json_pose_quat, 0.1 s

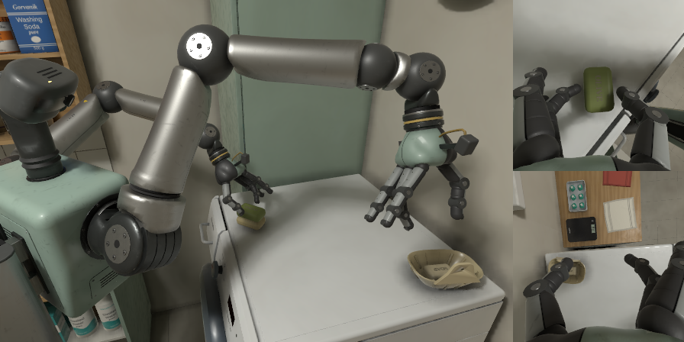R 324 -682 244, -30 -29 -91, -70 71 0, 79, tips 0 -49 145, 23 103 129, 0 48 147, -23 102 130. L 431 -235 68, -8 -62 -78, -99 12 0, 54, tips 0 37 145, 23 -81 144, 0 -34 146, -23 -86 142. Camera -184 -647 550, 76 47 -45, 51 -86 -3
{"right": {"position": [0.324, -0.682, 0.244], "rotation": [0.197, 0.371, -0.904, 0.081], "gripper": 0.079, "thumb": [0.000, -0.049, 0.145], "index": [0.023, 0.103, 0.129], "middle": [0.000, 0.048, 0.147], "ring": [-0.023, 0.102, 0.130]}, "left": {"position": [0.431, -0.235, 0.068], "rotation": [0.250, 0.625, -0.706, 0.220], "gripper": 0.054, "thumb": [0.000, 0.037, 0.145], "index": [0.023, -0.081, 0.144], "middle": [0.000, -0.034, 0.146], "ring": [-0.023, -0.086, 0.142]}}

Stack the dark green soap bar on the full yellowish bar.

{"right": {"position": [0.324, -0.681, 0.245], "middle": [0.000, 0.047, 0.147], "ring": [-0.023, 0.102, 0.129]}, "left": {"position": [0.425, -0.223, 0.108], "rotation": [0.251, 0.624, -0.706, 0.223], "gripper": 0.074, "thumb": [0.000, 0.048, 0.145], "index": [0.023, -0.095, 0.135], "middle": [0.000, -0.045, 0.146], "ring": [-0.023, -0.097, 0.134]}}
